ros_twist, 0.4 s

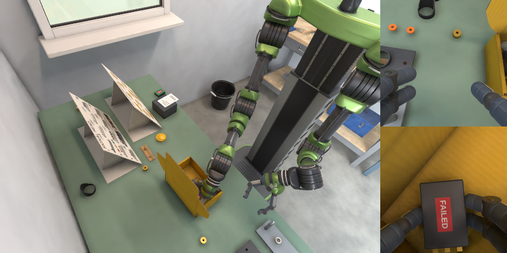R 690 72 830, 26 -23 -94, -66 -75 0, 43, tips 0 -30 145, 12 30 147, -12 30 147. L 567 264 991, 64 4 -77, 7 -100 1, 60, tips 0 39 145, 12 -38 146, -12 -38 146. Base. Camera 1017 339 1829, -42 -49 -76, -81 58 8

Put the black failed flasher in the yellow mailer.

right_twist: {linear: {x: 0.001, y: 0.001, z: -0.002}, angular: {x: 0.00, y: 0.00, z: 0.00}}
right_gripper: {position: 0.053}
right_thumb: {thumb_x: 0.000, thumb_y: -0.042, thumb_z: 0.006}
right_index: {index_x: 0.000, index_y: 0.040, index_z: 0.005}
right_middle: {middle_x: 0.000, middle_y: 0.037, middle_z: 0.005}
left_twist: {linear: {x: 0.000, y: 0.000, z: 0.000}, angular: {x: 0.00, y: 0.00, z: 0.00}}
left_gripper: {position: 0.060}
left_thumb: {thumb_x: 0.000, thumb_y: 0.000, thumb_z: 0.000}
left_index: {index_x: 0.000, index_y: 0.000, index_z: 0.000}
left_middle: {middle_x: 0.000, middle_y: 0.000, middle_z: 0.000}
cmd_vel: {linear: {x: 0.000, y: 0.000}, angular: {z: 0.000}}
